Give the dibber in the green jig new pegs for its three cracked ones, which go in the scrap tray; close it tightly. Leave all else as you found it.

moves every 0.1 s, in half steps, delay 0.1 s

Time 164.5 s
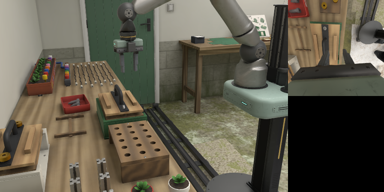C520 R484575537500600500591500542044e567489557

R469570605500476500500
R467578602498476501500
R466582597500480500500
R466582597501484502500
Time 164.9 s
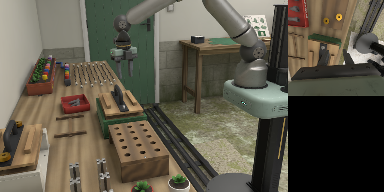C520 R477591560500600500582500557044e558497567

R465578593501490502500
R465570587
R473552565
R486530543
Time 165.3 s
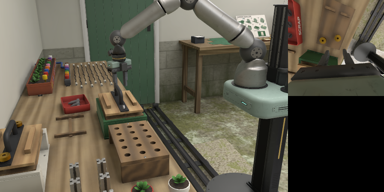C520 R469608580500600500578500562044e549508576

R494512521
hold
hold
hold
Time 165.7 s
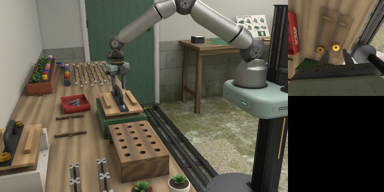C520 R468610583500600500578500562044e548509577

hold
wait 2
R500516500
R500534500
R500544500
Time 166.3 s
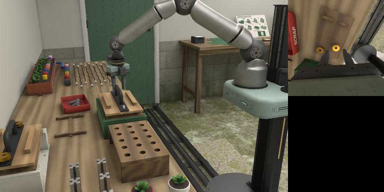C520 R468613583500600500578500562044e547510577

R500544500
R500538500
R500528500e491514495
R500514500e496508495
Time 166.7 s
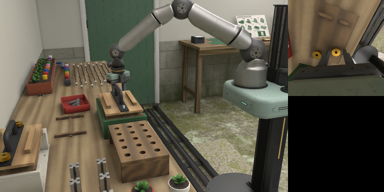C520 R468621583500600500578500562044e545514578

R500504500500500500479e499502498
hold
hold
hold
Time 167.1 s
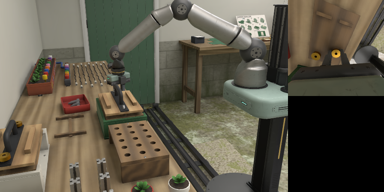C520 R468623584500600500579500562027e544515577

hold
R500500497498500501495
hold
R500500500
hold
R500498500
R500484500
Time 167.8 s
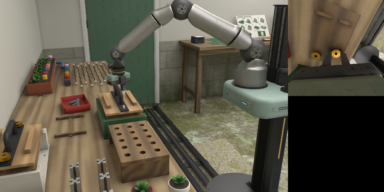C520 R468623583500600500579501562027e544515577

R499466498500498500500
R499444483500494500500
R499428464502488499500
R497416443502478499500
